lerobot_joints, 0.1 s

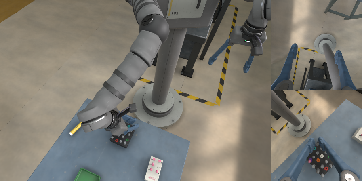R joints 98 -10 123 63 36 121 -23, 581 -284 66, -23 49 -84, 91 41 -1, 12. L joints 106 38 -89 119 -111 114 -158, 416 120 230, 0 0 -100, -37 -93 0, 124. Camera 860 -294 734, -56 4 -83, 7 100 0
{"right_j1.pos": 97.9, "right_j2.pos": -9.9, "right_j3.pos": 123.1, "right_j4.pos": 63.4, "right_j5.pos": 36.1, "right_j6.pos": 120.6, "right_j7.pos": -23.5, "right_grip.pos": 10, "left_j1.pos": 106.1, "left_j2.pos": 38.3, "left_j3.pos": -89.2, "left_j4.pos": 118.7, "left_j5.pos": -111.4, "left_j6.pos": 114.2, "left_j7.pos": -158.4, "left_grip.pos": 100}

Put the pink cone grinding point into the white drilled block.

{"right_j1.pos": 100.4, "right_j2.pos": -11.0, "right_j3.pos": 123.0, "right_j4.pos": 66.8, "right_j5.pos": 36.3, "right_j6.pos": 119.7, "right_j7.pos": -26.1, "right_grip.pos": 7, "left_j1.pos": 106.1, "left_j2.pos": 38.3, "left_j3.pos": -89.2, "left_j4.pos": 118.7, "left_j5.pos": -111.4, "left_j6.pos": 114.2, "left_j7.pos": -158.4, "left_grip.pos": 100}
